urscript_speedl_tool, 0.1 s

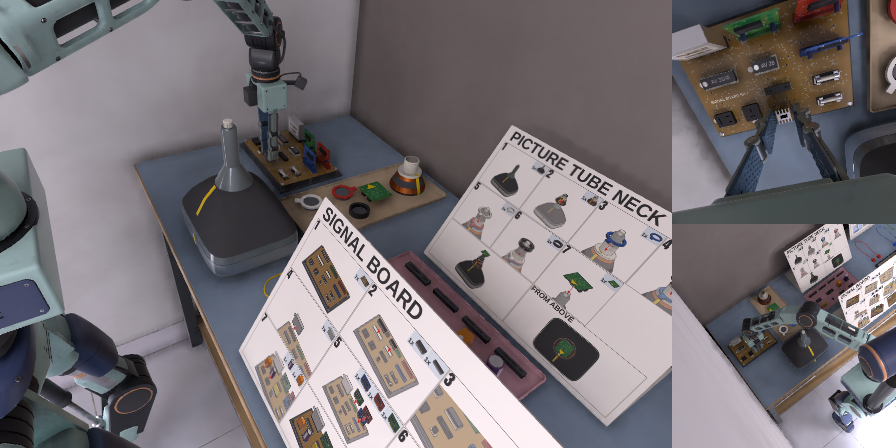R -133 567 958, 1 100 1, 52 1 -85, 27. Base. Camera 624, 4 64 76, 100 -6 0

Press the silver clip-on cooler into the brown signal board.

speedl(in_tool([0.000, 0.000, 0.000, 0.00, 0.00, 0.00]), a=5)
rq_move(192)
set_base([0.000, 0.000, 0.00])
